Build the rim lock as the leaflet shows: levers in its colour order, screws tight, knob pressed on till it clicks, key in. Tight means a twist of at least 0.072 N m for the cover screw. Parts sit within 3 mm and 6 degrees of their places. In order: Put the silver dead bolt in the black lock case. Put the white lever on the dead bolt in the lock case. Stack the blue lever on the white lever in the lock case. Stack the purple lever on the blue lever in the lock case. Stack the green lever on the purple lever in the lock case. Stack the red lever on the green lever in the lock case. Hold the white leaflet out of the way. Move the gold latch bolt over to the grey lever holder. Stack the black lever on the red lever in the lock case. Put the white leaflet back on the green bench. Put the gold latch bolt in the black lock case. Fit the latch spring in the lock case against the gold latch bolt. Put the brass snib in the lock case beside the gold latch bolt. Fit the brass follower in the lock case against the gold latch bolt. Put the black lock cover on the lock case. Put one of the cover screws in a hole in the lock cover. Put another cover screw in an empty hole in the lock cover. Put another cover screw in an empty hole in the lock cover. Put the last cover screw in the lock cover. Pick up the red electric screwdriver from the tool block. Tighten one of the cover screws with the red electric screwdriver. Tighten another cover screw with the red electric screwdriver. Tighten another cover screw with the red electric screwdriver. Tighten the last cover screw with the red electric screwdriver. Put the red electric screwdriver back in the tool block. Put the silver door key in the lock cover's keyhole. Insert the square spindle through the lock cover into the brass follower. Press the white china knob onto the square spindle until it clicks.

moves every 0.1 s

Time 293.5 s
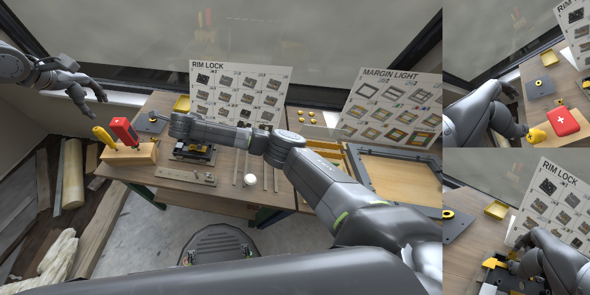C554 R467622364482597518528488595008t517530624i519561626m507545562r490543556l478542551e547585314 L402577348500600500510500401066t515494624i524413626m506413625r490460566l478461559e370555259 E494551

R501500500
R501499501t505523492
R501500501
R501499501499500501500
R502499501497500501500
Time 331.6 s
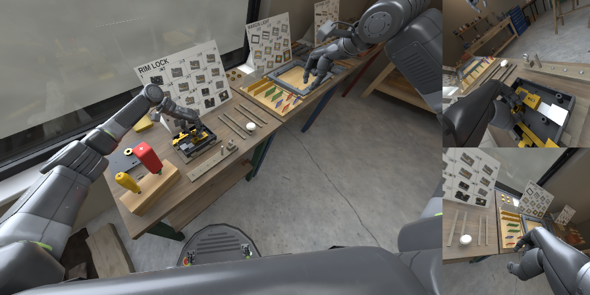C554 R574567368503600499490502599014t515526624i516567625m506543574r490540566l479539560e623549289 L470627365511599490402510483011t515467624i523441626m506440624r490457556l478458551e412580297 E494551

L499499499500500499500
hold
hold
hold
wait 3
L500499499499499500500
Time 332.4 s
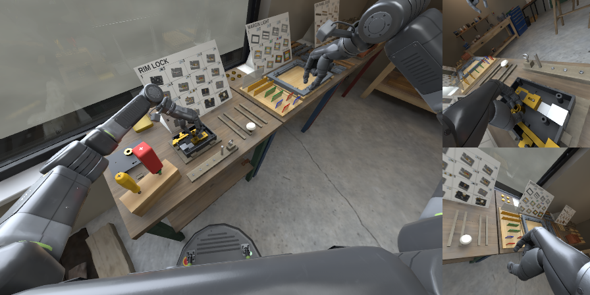C554 R574567368503600499490502599014t515526624i516567625m506543574r490540566l479539560e623549289 L470627365512599490402510483011t515467624i523441626m506440624r490457556l478458551e412581297 E494551

hold
L501500499499499500500
hold
L501500498501500501500
L501501498501500502500
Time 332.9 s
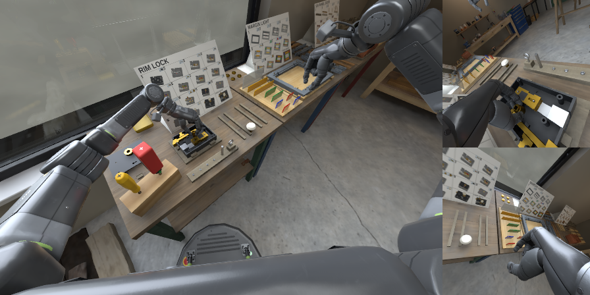C554 R574567368503600499490502599014t515526624i516567625m506543574r490540566l479539560e623549289 L470627365511599490402509482011t515467624i523442626m506440624r490457556l478458551e412580297 E494551

L501501498501500502500
L501501498501500502500
L499499499500500500500
L499499499500500500500
hold
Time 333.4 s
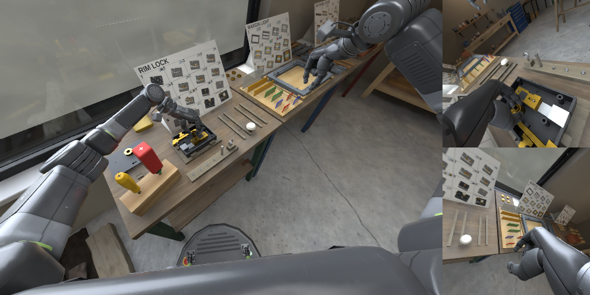C554 R574567368503600499490502599014t515526624i516567625m506543574r490540566l479539560e623549289 L470627365510599491402508482011t515467624i523441626m506440624r490457556l478458551e412580297 E494551

hold
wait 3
L499498499499500497500
L498498499497501494500
L498498499497501493500
L498499499498500495500
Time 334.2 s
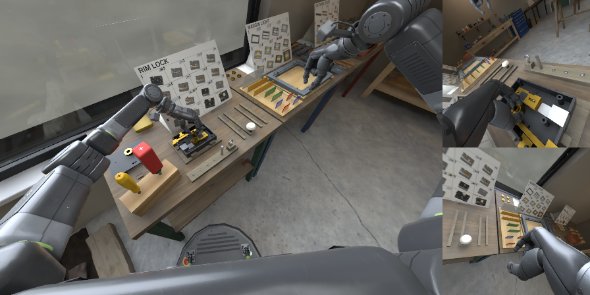C554 R574567368503600499490502599014t515526624i516567625m506543574r490540566l479539560e623549289 L470626365516598488403513482011t515467624i523441626m506440624r490457556l478458551e413581297 E494551

hold
L500500498499500499500
L500501499
L499501499500500500500
L499499499
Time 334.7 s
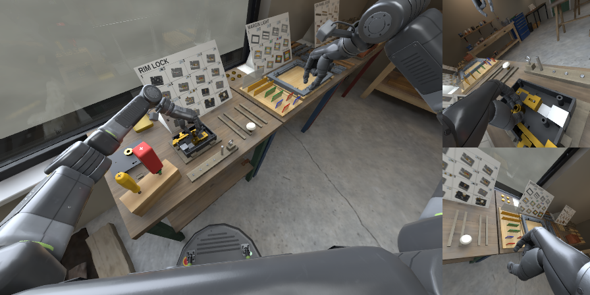C554 R574567368503600499490501599014t515526624i516567625m506543574r490540566l479539560e623549289 L470626365518597486403515482011t515467624i523441626m506440624r490457556l478458551e413581297 E494551

L499499498
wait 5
L500500499
L500501499t502476491i498513495m499510496
L499501500500500499500
hold
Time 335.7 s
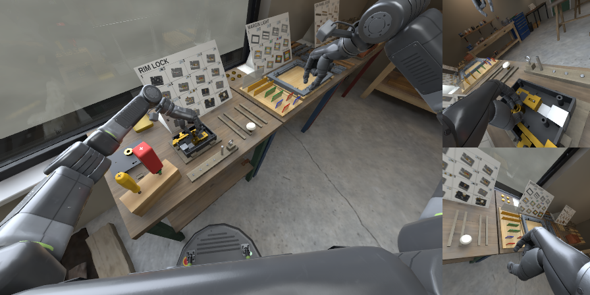C554 R574567368503600499490501599014t515526624i516567625m506543574r490540566l479539560e623549289 L470626365518597486403516482010t514466624i524442626m505440624r490457556l478458551e413581297 E494551

hold
L499502499
L499502499500500501500
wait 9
L500502500
L500502500500499500500
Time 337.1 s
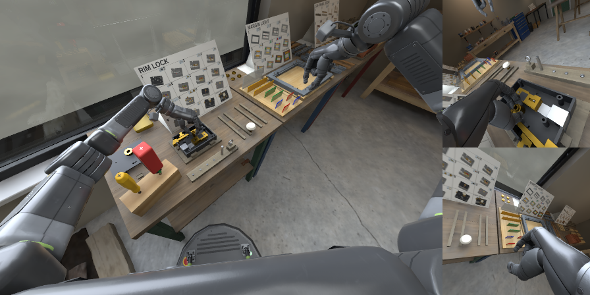C554 R574567368503600499490502599014t515526624i516567625m506543574r490540566l479539560e623549290 L470627365518597486403515482010t514466624i524442626m505441624r490457556l478458551e413581298 E494551

L499502500
hold
L499503501501500501500
hold
hold
hold
